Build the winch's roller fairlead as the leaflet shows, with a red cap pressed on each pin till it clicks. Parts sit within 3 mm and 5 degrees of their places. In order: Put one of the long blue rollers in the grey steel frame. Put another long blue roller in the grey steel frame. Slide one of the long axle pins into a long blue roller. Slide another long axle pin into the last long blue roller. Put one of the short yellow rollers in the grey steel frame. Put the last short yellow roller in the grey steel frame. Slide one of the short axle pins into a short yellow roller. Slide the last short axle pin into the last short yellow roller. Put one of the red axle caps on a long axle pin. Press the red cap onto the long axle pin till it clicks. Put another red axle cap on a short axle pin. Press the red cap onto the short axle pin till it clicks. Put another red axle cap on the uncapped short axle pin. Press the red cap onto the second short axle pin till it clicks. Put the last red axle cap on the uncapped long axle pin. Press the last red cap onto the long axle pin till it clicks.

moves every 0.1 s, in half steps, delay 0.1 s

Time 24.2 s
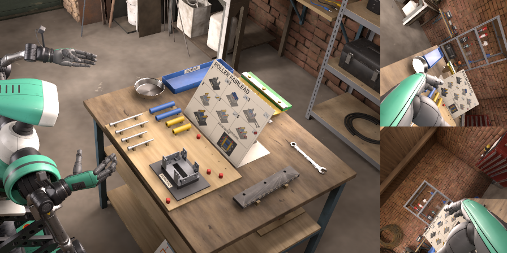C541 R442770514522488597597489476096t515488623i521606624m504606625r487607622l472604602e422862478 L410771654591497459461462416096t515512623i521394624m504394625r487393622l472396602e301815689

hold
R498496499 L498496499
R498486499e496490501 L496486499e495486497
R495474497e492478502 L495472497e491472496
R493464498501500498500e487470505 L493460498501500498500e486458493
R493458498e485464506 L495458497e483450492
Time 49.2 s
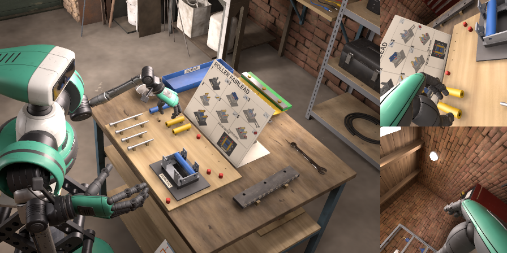C541 R474710437561488578577489438096t515488623i521606624m504606625r487607622l472604602e425804425 L497822637498598521403493524034t514478624i524429626m506428625r490460566l479461559e404812625

L480506567488532485500e487496505
L481506563487532483500
L482506560487532483500
L482506560489532480500
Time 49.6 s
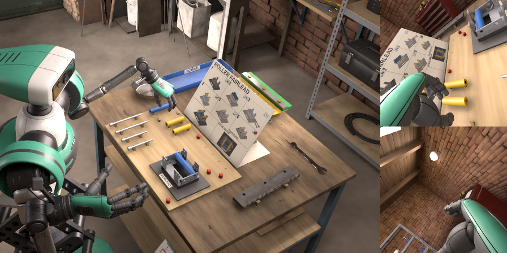C541 R474710437561488578577489438096t515488623i521606624m504606625r487607622l472604602e425804425 L494823650512599511411506545034t514478624i524429626m506428625r490460566l479461559e400811627

L483506562489532480500
L481506563487532481500
L480506561487532483500
L482510560487532483500
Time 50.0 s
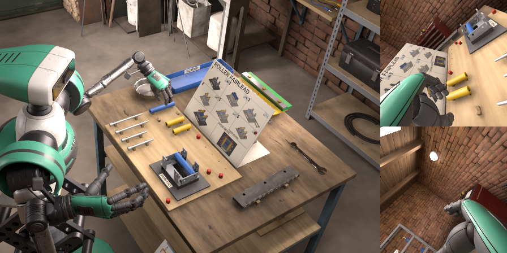C541 R474710437561488578577489438096t515488623i521606624m504606625r487607622l472604602e425804425 L491824662526596498425522563034t514478624i524429626m506428625r490460566l479461559e402808631

L484518560489532482500
L485536555489528482500
L487552545490522486500
L490556527494514491500
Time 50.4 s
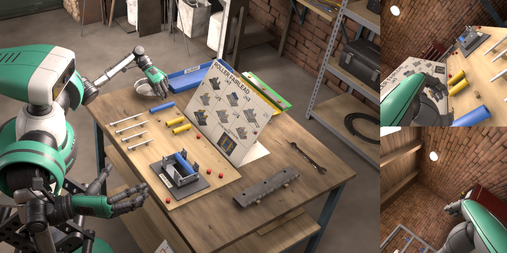C541 R474710437561488578577489438096t515488623i521606624m504606625r487607622l472604602e425804425 L488828674536592482444536574034t514478624i524429626m506428625r490460566l479461559e410799638

L495548512
L499530502
hold
hold
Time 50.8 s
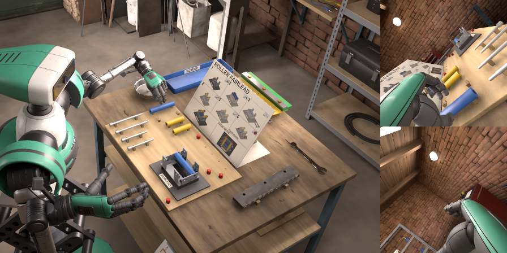C541 R474710438561488578577489438096t515488623i521606624m504606625r487607622l472604602e425804425 L487837677539589477450541577034t514478624i524429626m506428625r490460566l479461559e416793641

hold
hold
L502516493
L505530488
L507538486
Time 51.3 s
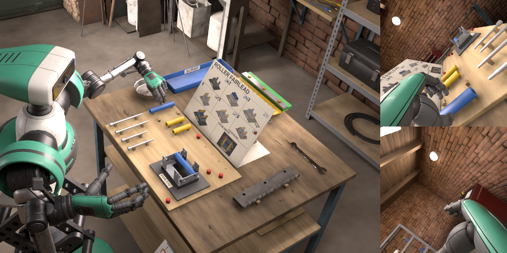C541 R474710437561488578577489438096t515488623i521606624m504606625r487607622l472604602e425804425 L487838677538590478450540577034t514478624i524429626m506428625r490460566l479461559e416794641

L507532488502500500500
L504522491
hold
Lt501501500
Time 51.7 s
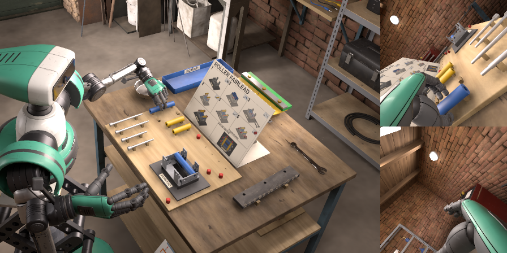C541 R474710437561488578577489438096t515488623i521606624m504606625r487607622l472604602e425804425 L488844674538590478450540577034t514478624i524429626m506428625r490460566l479461559e416795639

Lt501497500i500504500m500503500
L502502500t501495500i500507500m500505500
Lm500505500
Lt501496500i500507499m500505499
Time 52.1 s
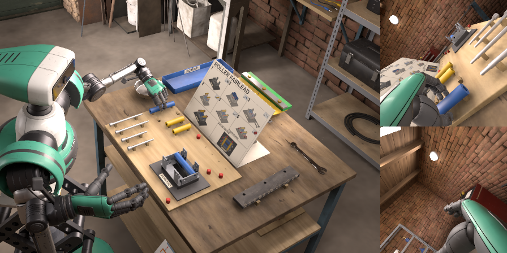C541 R474710437561488578577489438096t515488623i521606624m504606625r487607622l472604602e425804425 L488845674538590478450540577028t514475624i524432626m506431626r490460566l479461559e416796639

Lt501496500i500507499m500505499
Lt500501500i500502500m500505500
Lt500499499m500499500
Lt501492498i499505498m500502499r500500499l500500499
Lt502484496i498508497m500505497r500500497l501500497
Lt502481495i498510497m500508497
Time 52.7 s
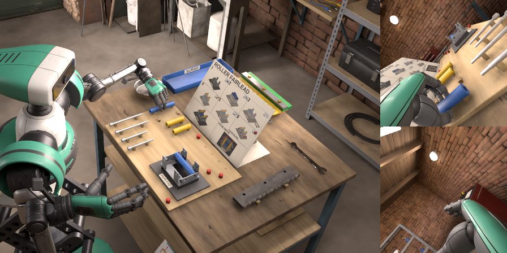C541 R474710437561488578577489438096t515488623i521606624m504606625r487607622l472604602e425804425 L489845674538590478450540577021t515473624i524437626m506435625r490460566l479461559e417796639

Lr500500497l501499497
Li499510497r500500497
Lr500500497l500500498
Lr500500497l500500498
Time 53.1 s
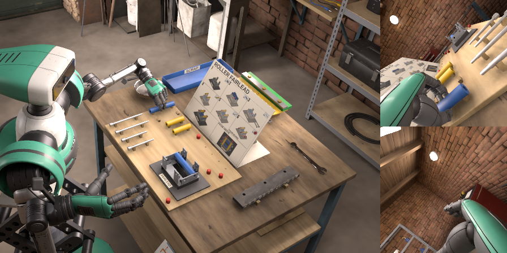C541 R474710437561488578577489438096t515488623i521606624m504606625r487607622l472604602e425804425 L488845674538590478450540577019t515471624i524437626m506436625r490460562l479460555e417796639

hold
Lr500499497l500499498
L500490500
L500472500
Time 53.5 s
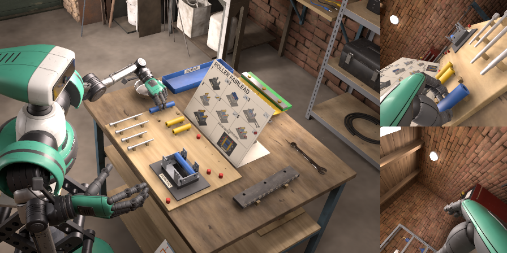C541 R474710437561488578577489438096t515488623i521606624m504606625r487607622l472604602e425804425 L488845674538590478450540577019t515471624i524437626m506436625r491460558l479460553e417795639

L503452487r499499499l500499499
L507434463
L511430437500500502500
L514434418500498502500r500499499l500499499
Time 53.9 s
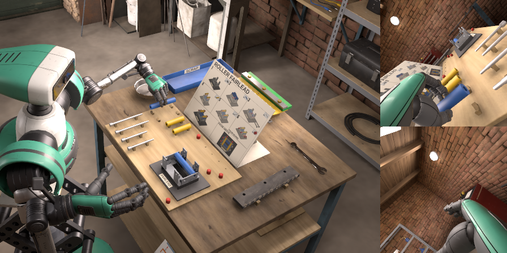C541 R474710438561488578577489438096t515488623i521606624m504606625r487607622l472604602e425804425 L490835670538590479450540577019t515471624i524437625m506436625r490459557l478459552e413799637

L519444404503496505500
L523454397507492511500
L525466397511486518500
L524478401512482524500
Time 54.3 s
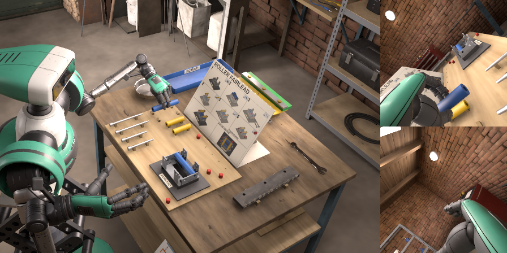C541 R474710437561488578577489438096t515488623i521606624m504606625r487607622l472604602e425804425 L493824651533593484444533576019t515471624i524437625m506436625r490458556l478458551e406808630

L523484405513480528500
L524488407515480527500
L524490407515478525500
L524490407514474521500
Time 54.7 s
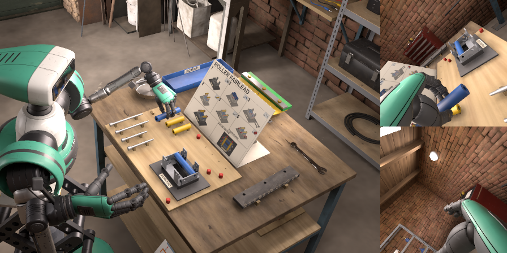C541 R474710437561488578577489438096t515488623i521606624m504606625r487607622l472604602e425804425 L497822632517599498430513570019t515471624i524437625m506436625r490458556l478458551e404811626

L522490408510470516500e518512483
L518490411509466510500e519516477
L518490417507464504500e516518473
L518492423508462498500
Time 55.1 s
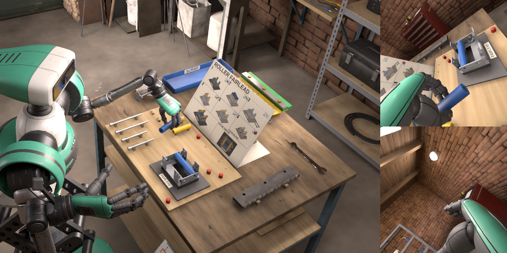C541 R474710437561488578577489438096t515488623i521606624m504606625r487607622l472604602e425804425 L500820614505599509416500554019t515471624i524437625m506436625r490458556l478458551e407813624

L515494428506462492500
L512494433504464491500
L511494439503464489500
L510494444505464486500
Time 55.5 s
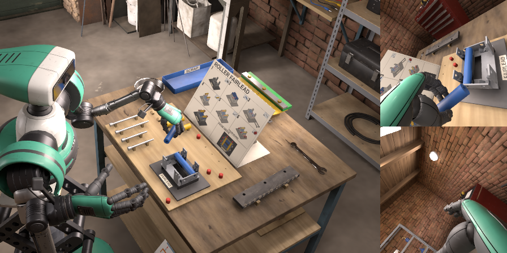C541 R474710437561488578577489438096t515488623i521606624m504606625r487607622l472604602e425804425 L503819600507599514405502530019t515471624i524437625m506436625r490458556l478458551e409816618

L509496446504464484500
L508496450504466483500
L508496452504466483500
L507496455503466481500
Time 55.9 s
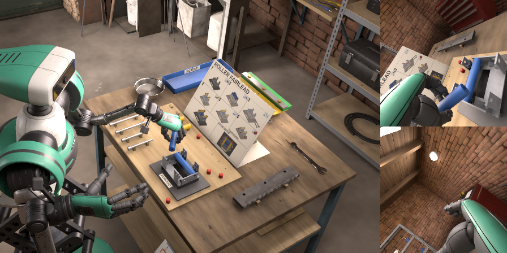C541 R474710437561488578577489438096t515488623i521606624m504606625r487607622l472604602e425804425 L505818590514597519401513506019t515471624i524437625m506436625r490458556l478458551e410820610

L507498455503466481500
L507498455503468481500
L509496454504468483500
L509496456504466483500
